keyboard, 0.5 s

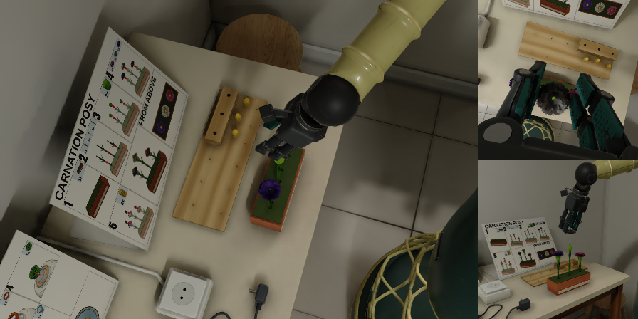R 21 1102 519, -41 90 13, 31 0 95, 44. Base. Camera 1382, -4 92 40, 100 4 0

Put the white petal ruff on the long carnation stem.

> a1 f29 x9
